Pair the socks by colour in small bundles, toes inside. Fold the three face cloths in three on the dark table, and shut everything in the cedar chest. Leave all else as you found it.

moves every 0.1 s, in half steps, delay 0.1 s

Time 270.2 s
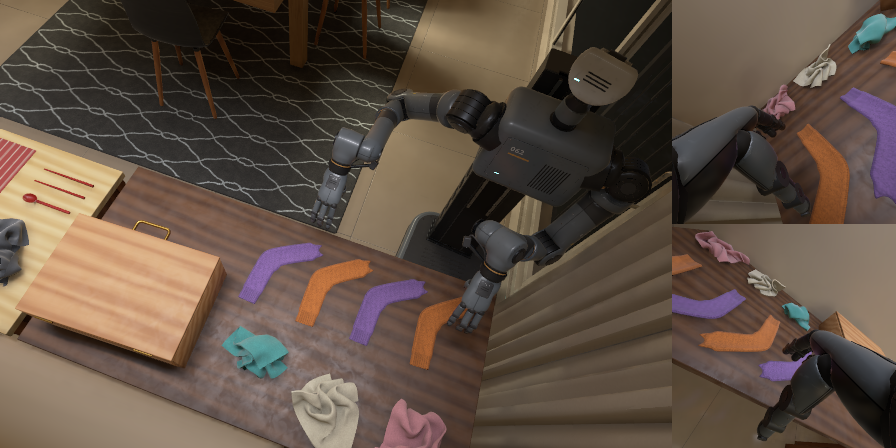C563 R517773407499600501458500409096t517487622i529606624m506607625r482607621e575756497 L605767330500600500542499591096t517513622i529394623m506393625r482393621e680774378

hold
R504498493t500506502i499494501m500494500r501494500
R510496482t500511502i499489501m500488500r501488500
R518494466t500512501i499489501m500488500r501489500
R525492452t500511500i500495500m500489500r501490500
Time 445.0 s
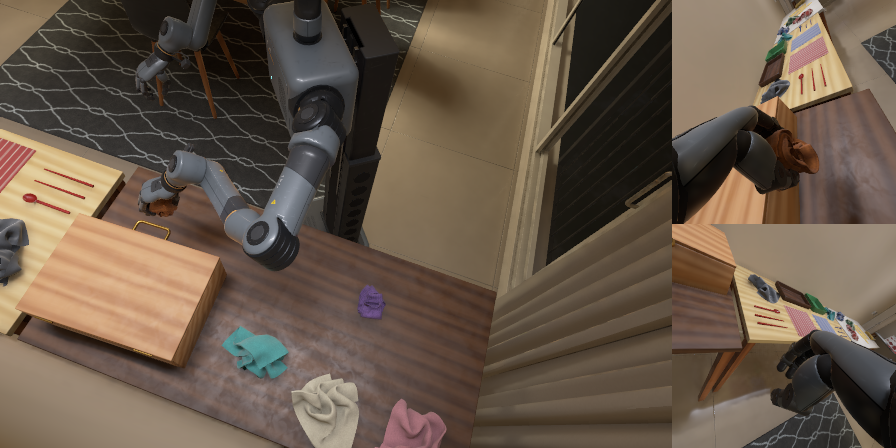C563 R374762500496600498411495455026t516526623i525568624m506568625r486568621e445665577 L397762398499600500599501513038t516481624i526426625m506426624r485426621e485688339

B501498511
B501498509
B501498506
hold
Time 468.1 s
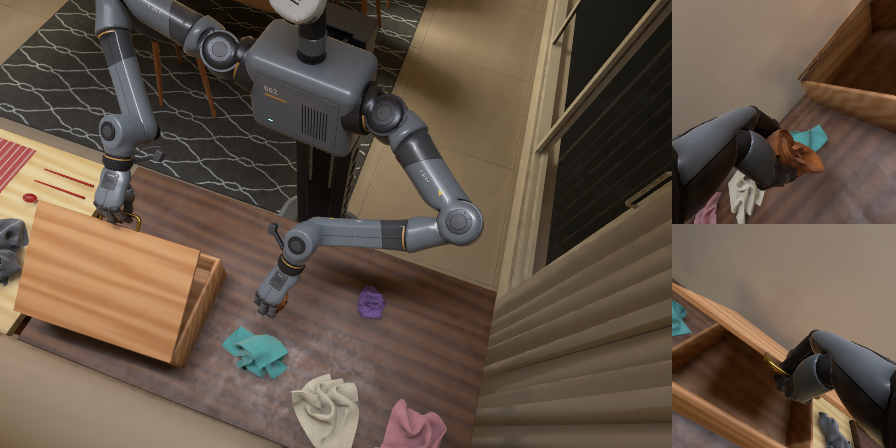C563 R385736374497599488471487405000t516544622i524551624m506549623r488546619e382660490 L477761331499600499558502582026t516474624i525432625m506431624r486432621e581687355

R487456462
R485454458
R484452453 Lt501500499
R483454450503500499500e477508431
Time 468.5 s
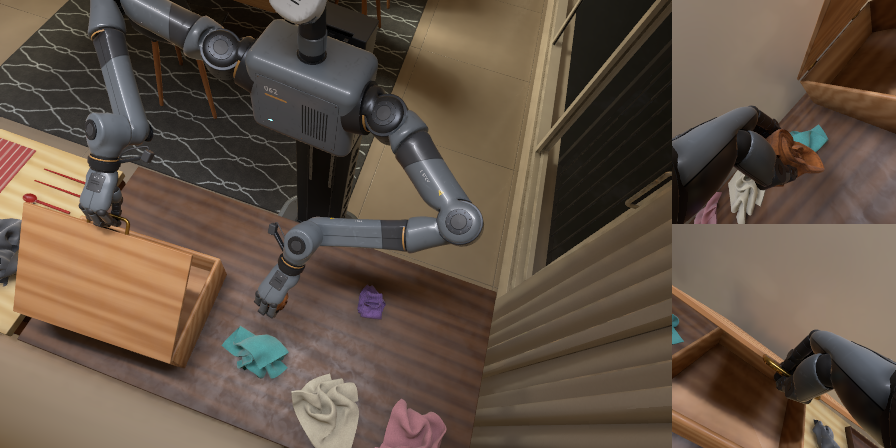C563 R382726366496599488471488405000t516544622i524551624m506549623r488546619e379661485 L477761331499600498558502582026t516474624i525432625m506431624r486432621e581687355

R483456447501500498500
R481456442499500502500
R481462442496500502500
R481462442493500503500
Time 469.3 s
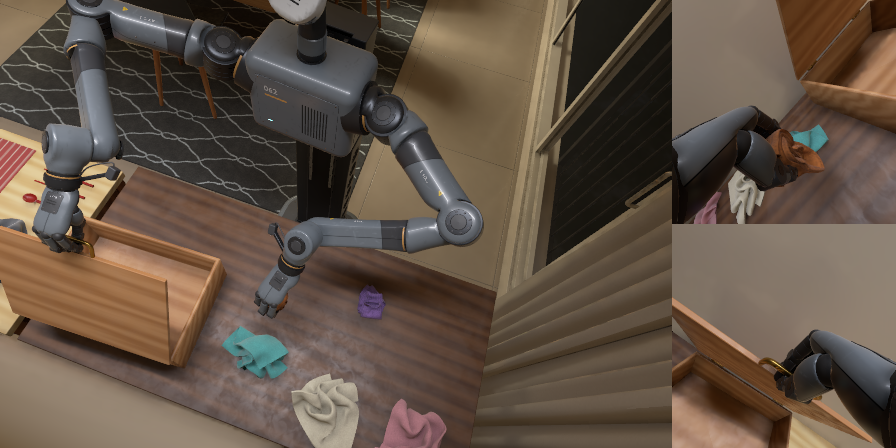C563 R374708340495598482471481406000t516544622i524551624m506549623r488546619e375663465 L477761331499600499558502582026t517475624i525432625m506431624r486432621e581687355

R479480438489500505500t505526487i499484493m500492496r500499500e499512427 Lt499499500
R480484436489500505500e502512422
R480490436489500505500i499484492m500493496r500501499e505514421
R481494439489500502500i499483492m500492496r500499499
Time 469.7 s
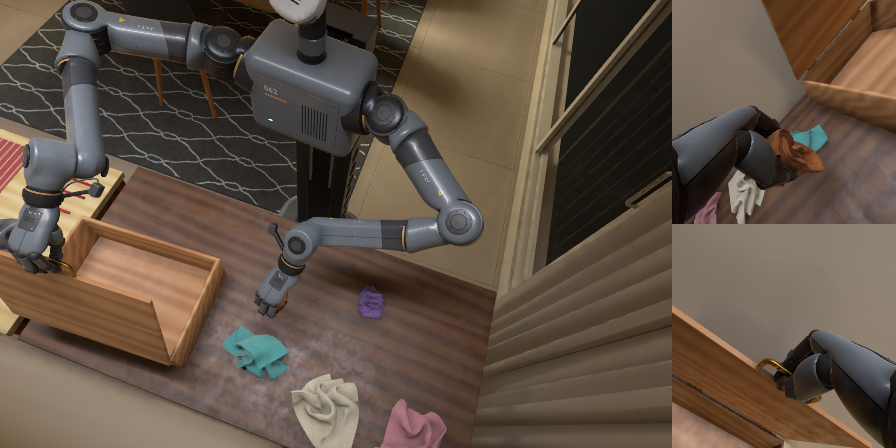C563 R370703326492596474472473408000t516544622i524550624m506549624r488545619e375664453 L477761331499600499558502582026t516474624i525432625m506431624r486432621e581687355

R482496444491500503500 Lt500500499
R483500450491500503500t505523488i499485492r500500501
R484504456491500503500t505525488i499484492
R486506459491500503500t505526487i499483492r500498499
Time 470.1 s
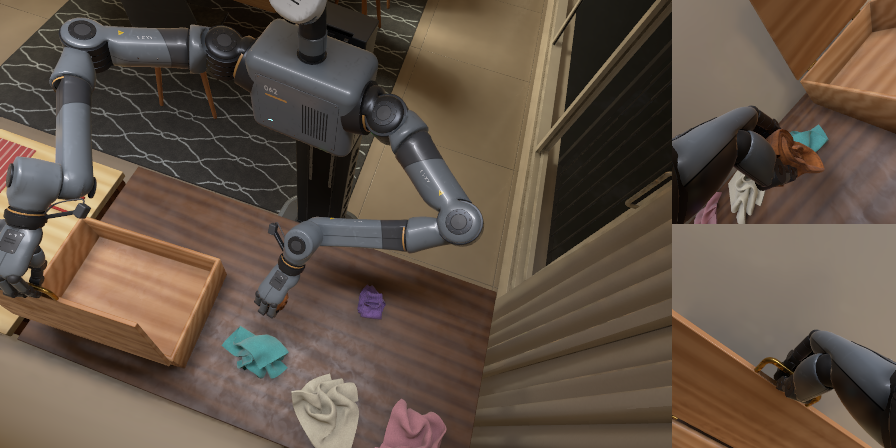C563 R366702315491595469472468409000t516543622i524552624m506548624r487547620e376666445 L477761331499600498558502582026t516474623i525432625m506431624r486432621e581687355

R489508466491502503500t505527486i498481492r500496498
R490510472
R491510477492500502500 Lt501500500
R492512483491500503500
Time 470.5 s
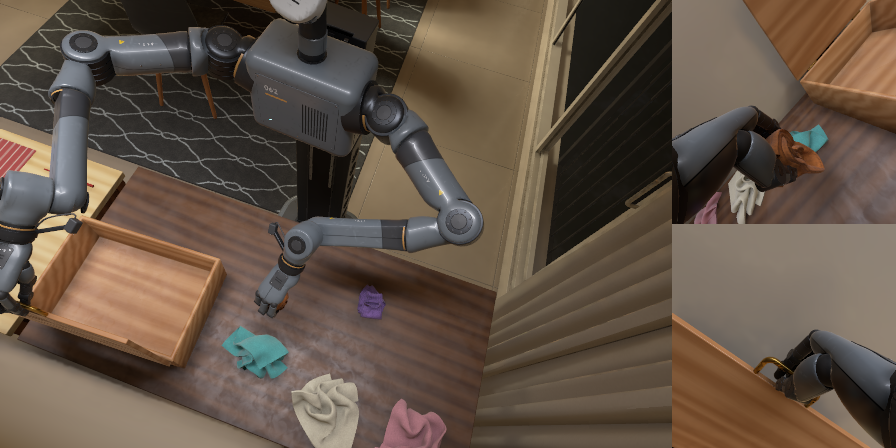C563 R364701306490594467472465410000t516541623i524555626m506547623r487550621e378668437 L477761331499600498558502582026t516475623i525432625m506431624r486432621e581687355

R495512489
Lt500499500
hold
hold
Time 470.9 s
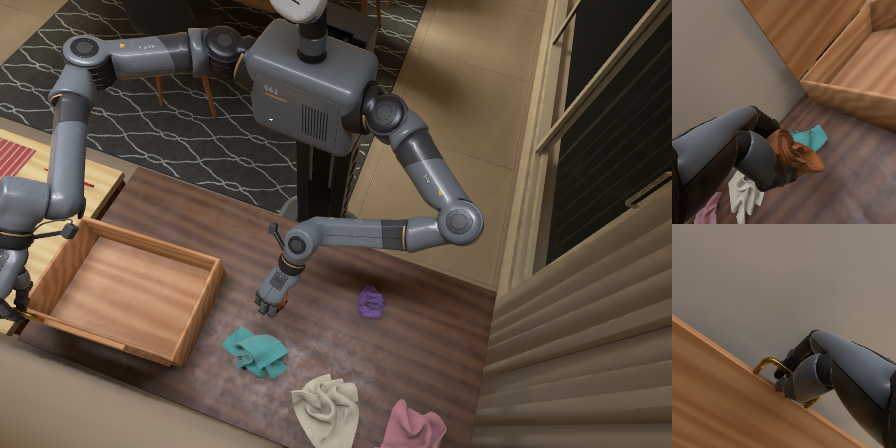C563 R363701305490594466472465411000t516541623i524556626m506547623r487550621e379668436 L477761331499600498558502582026t517475623i525432625m506431624r486432621e581687355

R497512491
R495512482491500503500 Lt500499501
R492512476
R491514474489500505500
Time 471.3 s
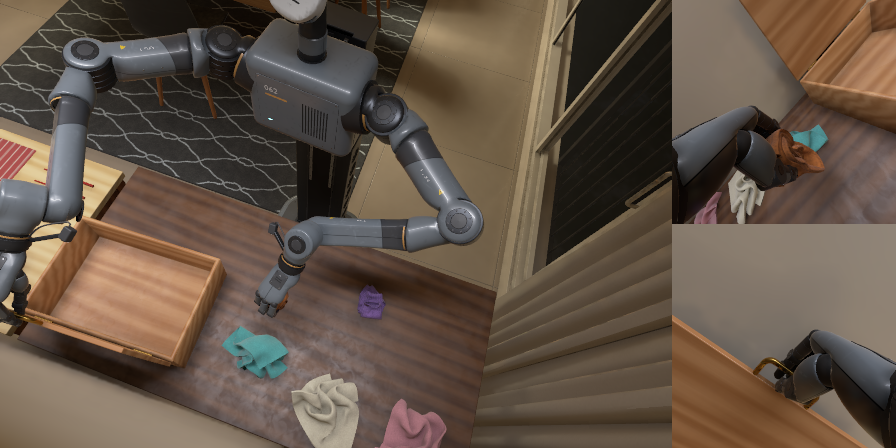C563 R362701302490593465473464411000t515540623i524556626m506547623r487551622e380669433 L477761331499600498558502582026t517475624i525432625m506431624r486432621e581687355

R493514478
R496514485489502505500
R497514491 Lt499500499
R496514492491500503500
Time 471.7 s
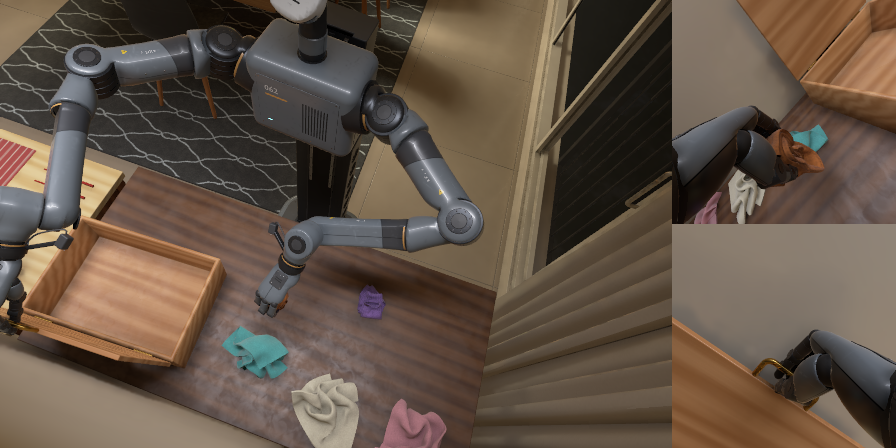C563 R362701299489593464473463411000t515538623i524556626m506547623r487551622e381669431 L478761332499600498558502582026t517474624i525432625m506431624r486432621e581687355

hold
hold
hold
R498514499t505528487i498480491m500496497r500496498 Lt500499500
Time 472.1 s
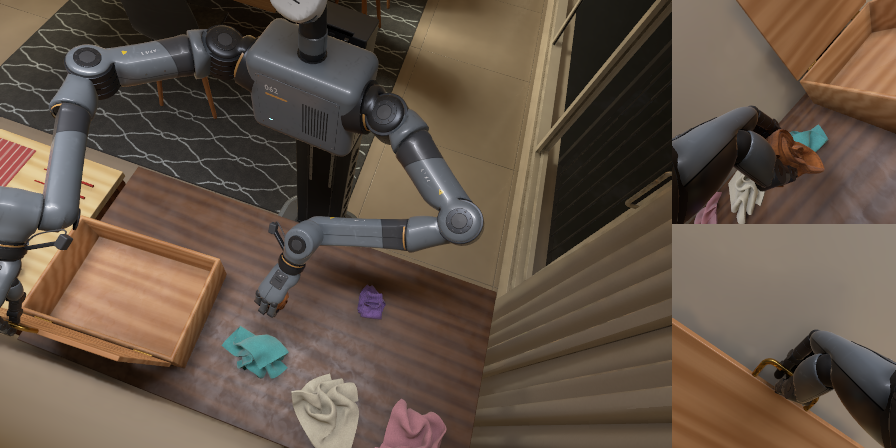C563 R362701299490593464473463411000t515538623i524556626m506547623r487551622e381669431 L478761332499600498558502582026t516475623i525432625m506431624r486432621e581687355

R500514500t503517494i499488495m500501499r500499499
R500514500t502500499i500501498m500507500r499508499
R500514500t501489501i501508499m500517502r499512500
R500514500t502485500i501514500m500516501r499516499 Lt501499500
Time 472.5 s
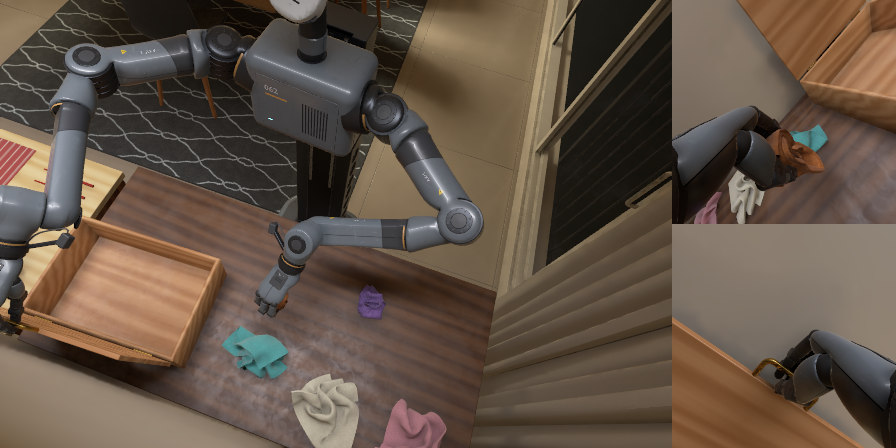C563 R362701300489592463473461412000t515537623i524556625m506552623r487555621e380670432 L477761331499600498558502582026t516474624i525432625m506431624r486432621e581687355

Rt502485500i501513500m500514501
R502514504t502486500i501506500m500507500r499506500
Rt501490500r500501500
R499506504t500501500i500499500 L499502502
